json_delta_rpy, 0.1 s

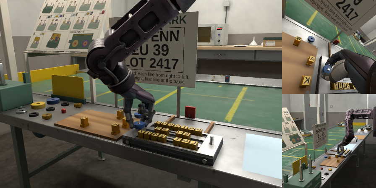R 416 -97 29, 0 1 -100, 90 -44 0, 21, tips 14 23 105, 20 55 105, 5 57 106, -8 34 48, -18 34 44. Base. Camera -54 -371 242, 84 48 -24, 49 -87 -1

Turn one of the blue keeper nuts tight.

{"arm": {"rotation": {"roll": -0.1, "pitch": 0.1, "yaw": -11.6}, "grip": 0.08, "middle": {"middle_x": -0.1, "middle_y": -1.2, "middle_z": -0.6}, "little": {"little_x": -0.3, "little_y": 0.9, "little_z": -1.0}}}
